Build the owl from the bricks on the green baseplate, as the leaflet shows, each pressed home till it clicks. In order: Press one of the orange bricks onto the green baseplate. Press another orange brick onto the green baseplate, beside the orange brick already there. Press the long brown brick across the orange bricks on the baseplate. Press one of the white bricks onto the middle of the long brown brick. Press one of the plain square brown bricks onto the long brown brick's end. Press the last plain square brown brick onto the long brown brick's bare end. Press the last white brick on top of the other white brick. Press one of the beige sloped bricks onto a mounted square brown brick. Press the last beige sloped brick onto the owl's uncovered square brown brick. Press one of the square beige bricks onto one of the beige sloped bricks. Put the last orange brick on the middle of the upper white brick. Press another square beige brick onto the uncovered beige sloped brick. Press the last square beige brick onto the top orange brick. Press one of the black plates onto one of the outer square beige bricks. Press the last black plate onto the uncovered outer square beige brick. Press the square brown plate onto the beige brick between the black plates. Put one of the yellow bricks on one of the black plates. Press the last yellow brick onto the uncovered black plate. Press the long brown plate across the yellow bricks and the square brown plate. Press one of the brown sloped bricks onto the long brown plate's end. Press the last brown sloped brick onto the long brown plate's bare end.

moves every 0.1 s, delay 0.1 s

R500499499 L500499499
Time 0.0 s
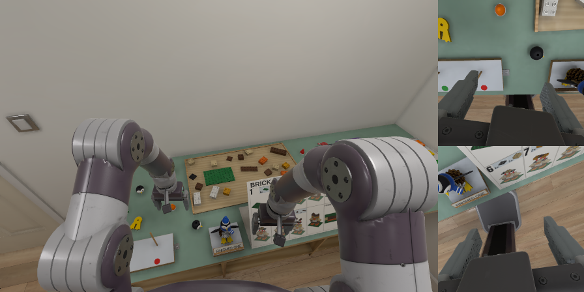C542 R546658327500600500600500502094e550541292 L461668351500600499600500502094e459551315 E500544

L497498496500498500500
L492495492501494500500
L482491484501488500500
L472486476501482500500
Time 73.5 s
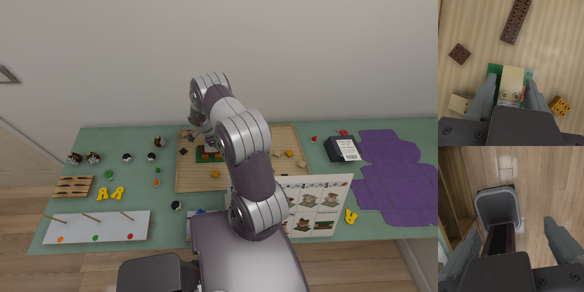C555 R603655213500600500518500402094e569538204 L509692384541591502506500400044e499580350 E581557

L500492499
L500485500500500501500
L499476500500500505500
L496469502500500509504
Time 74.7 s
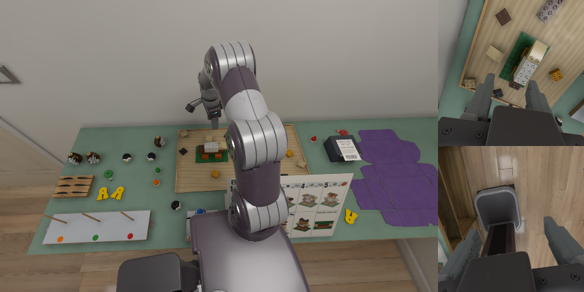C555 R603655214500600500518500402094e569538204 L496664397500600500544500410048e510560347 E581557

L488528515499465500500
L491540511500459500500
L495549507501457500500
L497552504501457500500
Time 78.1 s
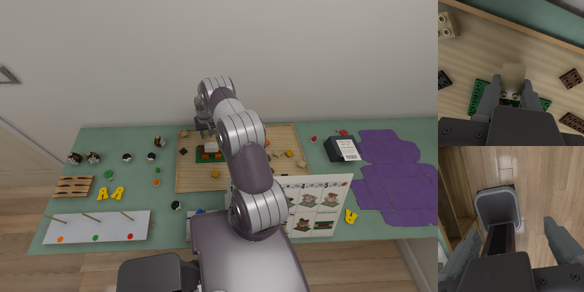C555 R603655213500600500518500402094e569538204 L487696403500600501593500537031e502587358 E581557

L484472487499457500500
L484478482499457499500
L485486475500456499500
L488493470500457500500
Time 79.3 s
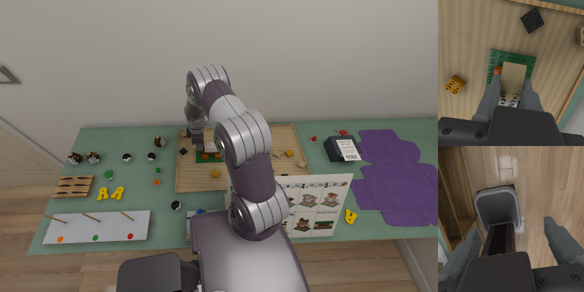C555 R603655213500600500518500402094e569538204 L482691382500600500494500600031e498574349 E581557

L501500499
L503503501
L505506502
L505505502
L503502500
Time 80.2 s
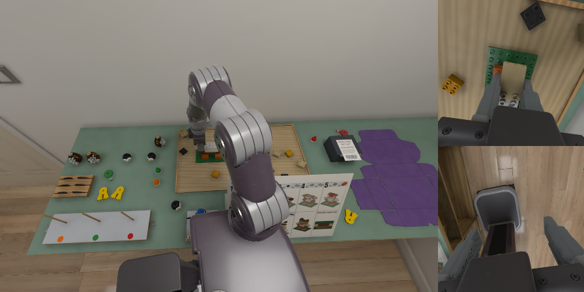C555 R603655214500600500518500402094e569538204 L484692383500600500494499600031e499575350 E581557

L500507498
L501508498
L501507498
hold
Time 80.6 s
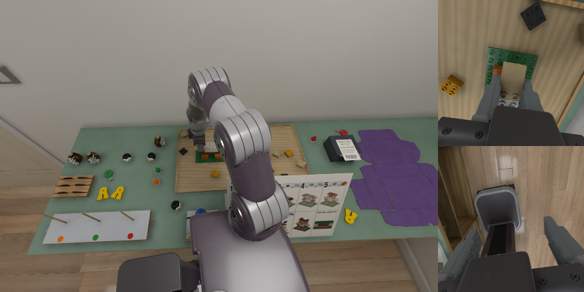C555 R603655214500600500518500402094e569539205 L483693383500600500494500600031e498576351 E581557

hold
L500504499
L500501499500500500513
L500500499
hold
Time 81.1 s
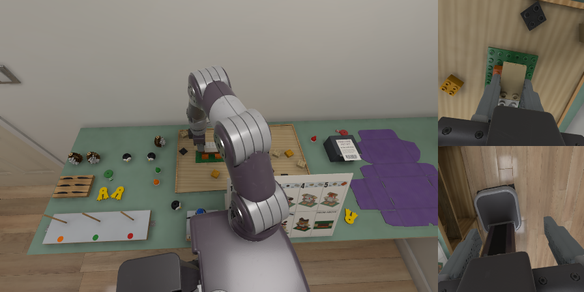C555 R603655214500600500518500402094e569538204 L483693383500600500494500600043e498576351 E581557

hold
L501497498
L501491499500501500500
L499484501500504500500
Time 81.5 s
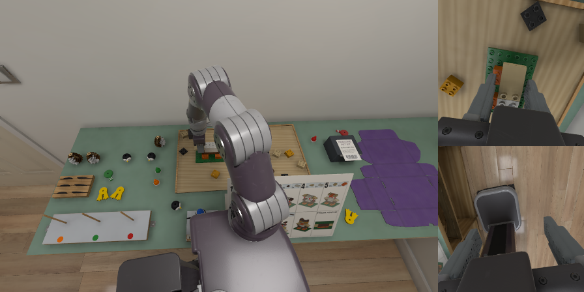C555 R603655213500600500518500402094e569538204 L484693383500600500494500600044e499575350 E581557

L493479508500513500500
L486477515500523500504
L479484524500534500500
L474494530500541500500
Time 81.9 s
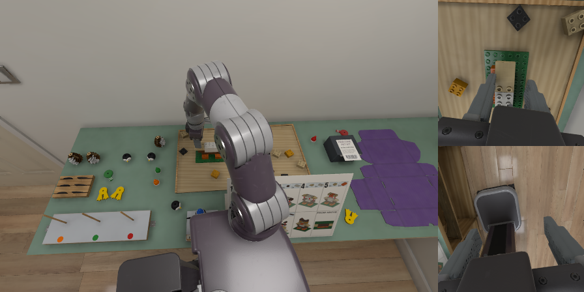C555 R603655214500600500518500402094e569538204 L480686386500600500513500599045e498572349 E581557

L473503531500544501500
L474507529501544502500
L478510525504538504500
L481513523508530506500
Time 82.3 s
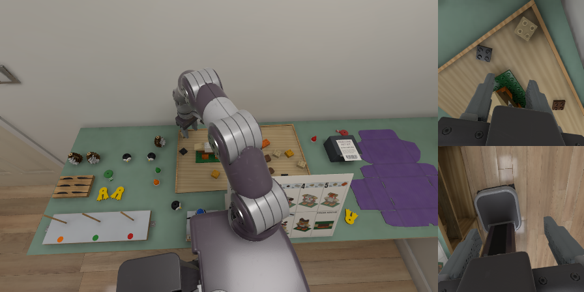C555 R604655213500600500518500402094e569538204 L469686399500600500569500573048e493581353 E581557

L482520522510517507500
L483526520511506507500
L488525514509501506500
L494518507506499504500
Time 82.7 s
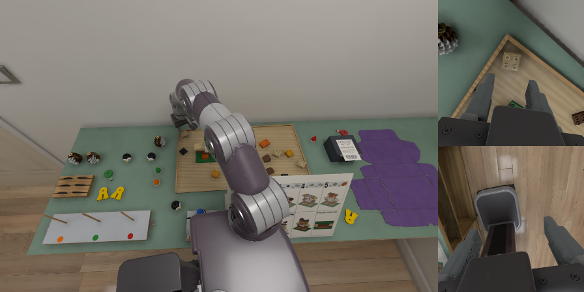C555 R603655213500600500518500402094e569538204 L461694409493599513587499550048e490592356 E581557

L499509502
hold
hold
L500499499
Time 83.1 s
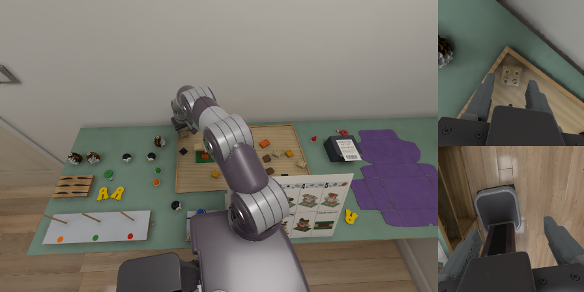C555 R603655213500600500518500402094e569538204 L460700411490598518586500550048e490595356 E581557

L500501500
L500508501
L499516503
L499517503
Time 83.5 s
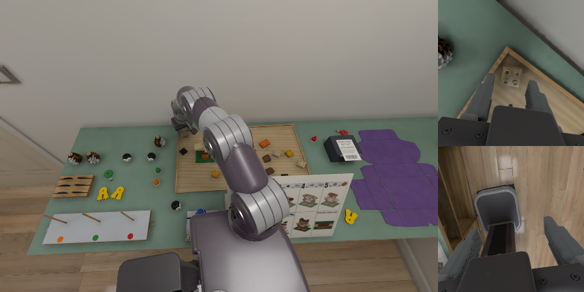C555 R603655213500600500518500402094e569538204 L459701411490598518586500551048e490597356 E581557

L499513502500500500496
L500507501
L500503500
hold
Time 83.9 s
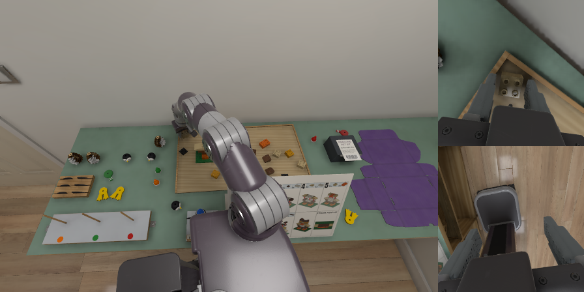C555 R604655213500600500518500402094e569538204 L459707412490598517586500551044e489604357 E581557

L500499499
L501499499501500500477
hold
hold
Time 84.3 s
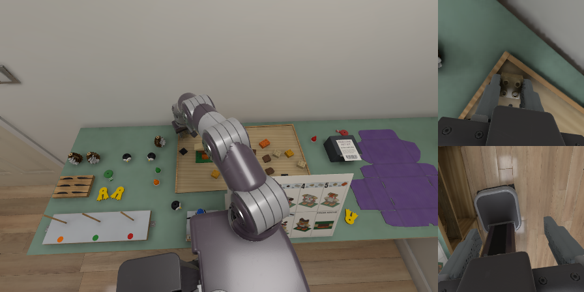C555 R603655213500600500518500402094e569538204 L459708412490598518586499551031e489604357 E581557

hold
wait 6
L501492499
L502484498500497500500
L507474492500490500500
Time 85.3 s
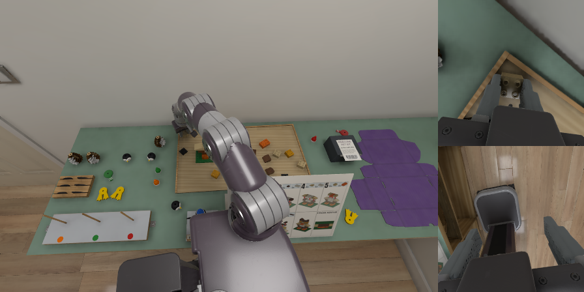C555 R604655213500600500518500402094e569538204 L459705412490598518586499552031e490601356 E581557

L513466486500482500500
L520462478499475500500
L525463473499469499500
L529466468499465499500
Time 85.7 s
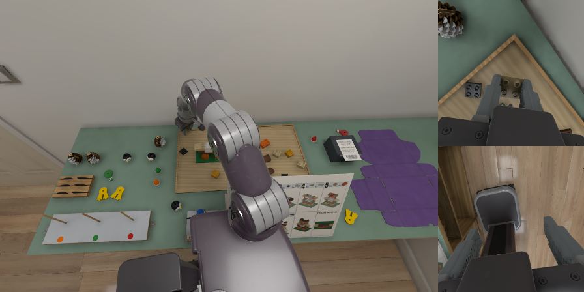C555 R603655213500600500518500402094e569538204 L466690404484598514563499578031e496582353 E581557

L532470466499464499500
L534476464499465499500
L534483464499467499500
L530494468499473500500
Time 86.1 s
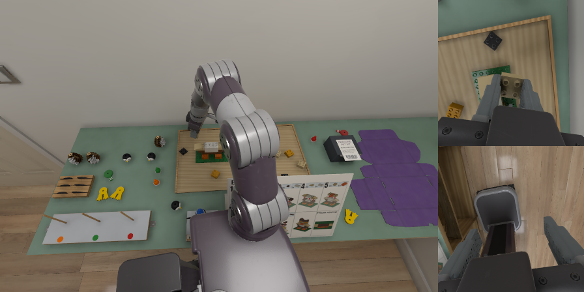C555 R603655213500600500518500402094e569538204 L480680390479598505517499598031e506569347 E581557

L524504475499480500500
L515511484499486499500
L506512493500492499500
L502508497
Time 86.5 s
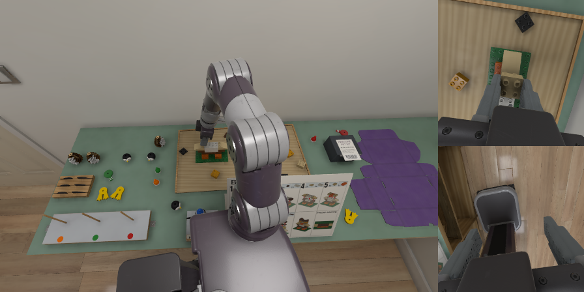C555 R603655214500600500518500402094e569538204 L487683383479598499495500600031e510569347 E581557

L501502498500499500500
hold
hold
L501502500
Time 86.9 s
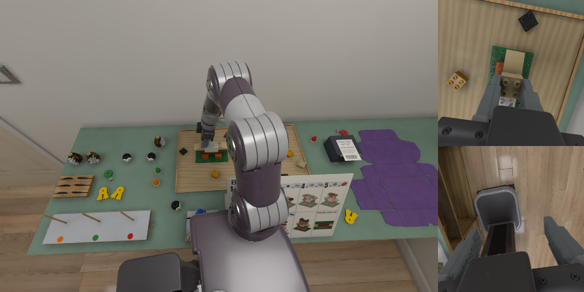C555 R603655213500600500518500402094e569538204 L487684383479598499494500600031e510570347 E581557

L501505500
L498505500
L496501500
L499501498
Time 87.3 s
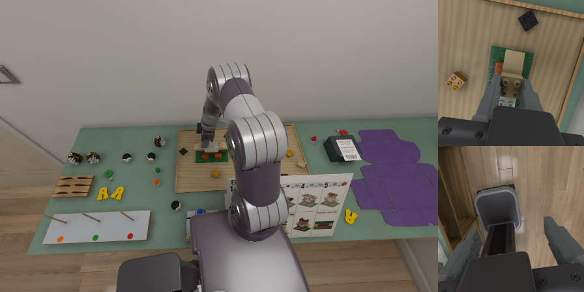C555 R603655214500600500518500402094e569538204 L487686383479598498494500600031e510571348 E581557

L502500497
L502499499
L500500501
L499502501
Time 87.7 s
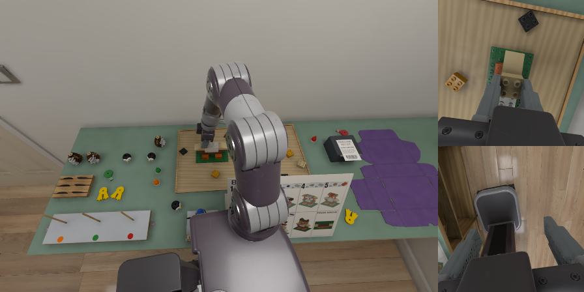C555 R603655214500600500518500402094e569538204 L487686383479598498494501600031e510571348 E581557

L499505500
L499507500
L499509500
hold
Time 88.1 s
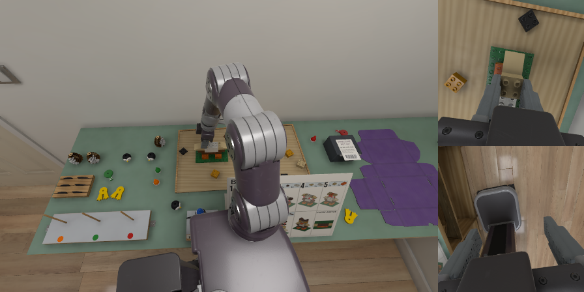C555 R603655214500600500518500402094e569539205 L486687384479598499494500600031e509572349 E581557

L499507499
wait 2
L500504499
L501501499500500500513
L501500499
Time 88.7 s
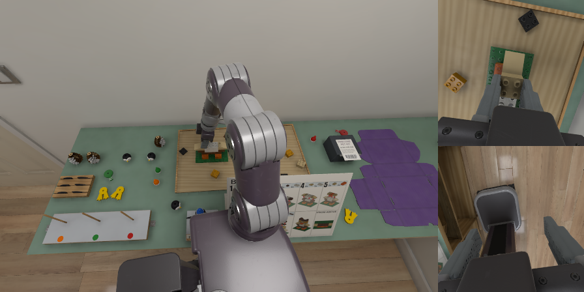C555 R603655214500600500518500402094e569538205 L487687383479598499494500600031e509572348 E581557

hold
hold
L500497499
L500491499
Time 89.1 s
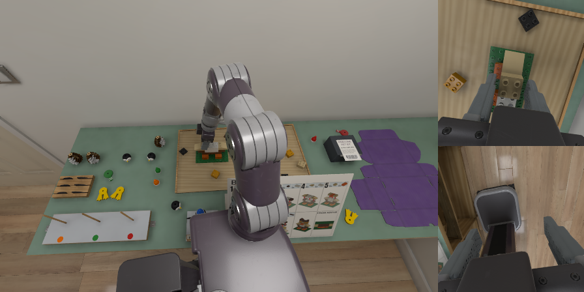C555 R603655213500600500518500402094e569538204 L487687383479598499494500600044e510572348 E581557

L502484500
L512479502500500498500
L524479503500500495520
L540486506500500493500
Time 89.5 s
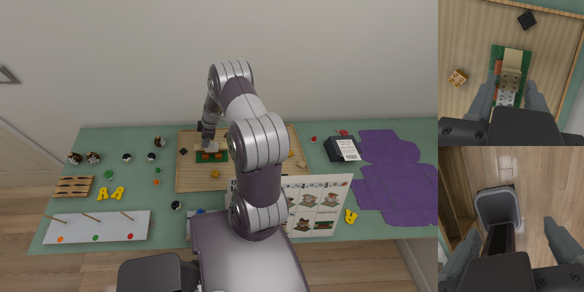C555 R603655213500600500518500402094e569538204 L490680384481598499494500600046e512566345 E581557

L552495509501502491500
L559503511500510489500
L560509511499519488500
L559513510499526491500
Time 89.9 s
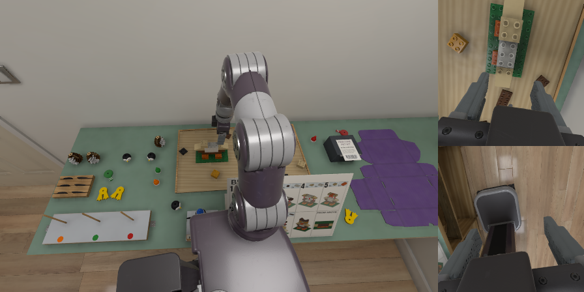C555 R603655214500600500518500402094e569538204 L512679388494600500504500600064e521566348 E581557

L557515509500530495500
L556516509500531498500
L555519509500531499500
L554521509500530499500
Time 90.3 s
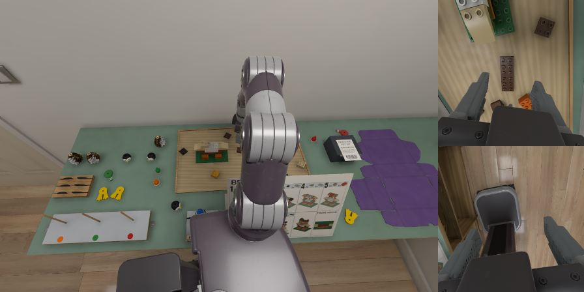C555 R603655213500600500518500402094e569538204 L535686393499600500545501589064e534573353 E581557

L552523509500529499500
L548526508501525499500
L542526507501521499500
L528522504501514499500
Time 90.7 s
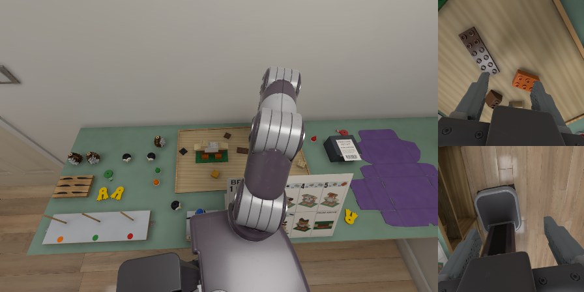C555 R603655213500600500518500402094e569538204 L554695396499600500573501568064e543582356 E581557

L515516502500508499500
L506508501500504499500
hold
L500499499
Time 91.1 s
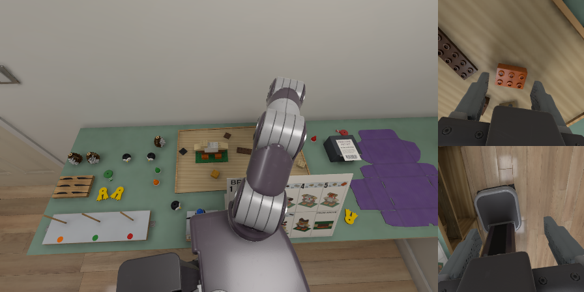C555 R603655213500600500518500402094e568538204 L562702398500600499582501557064e548590358 E581557

L499499499501500500500
hold
L500499499
L500500499
